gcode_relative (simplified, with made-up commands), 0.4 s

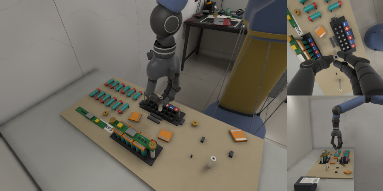R 789 -445 162, 1 0 -100, -81 58 0, 0, tips 0 -13 176, 15 14 179, -15 5 176. Base. Camera 1147 -312 529, -64 -37 -67, -46 88 -5

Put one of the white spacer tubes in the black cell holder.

G91 G1 X-43.8 Y-75.7 Z12.6 A0.0 B-0.1 C2.5 S0.0
